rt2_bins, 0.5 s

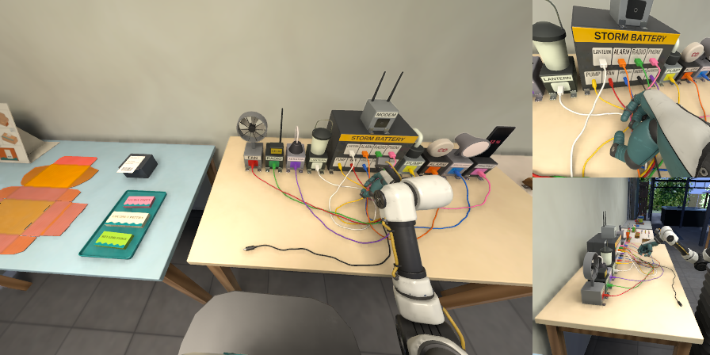R 505 -299 99, 24 38 -89, 84 -54 -1, 8, tips 17 30 106, 18 63 108, 7 43 74, -10 40 66, -21 39 60. Base. Camera 94 2 582, 67 6 -74, 8 -100 -1

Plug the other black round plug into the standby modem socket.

0 100 156 114 129 126 202 234 128 128 128 128 128 128 128 128 128 128 128 128 128 128 128 128 128 128
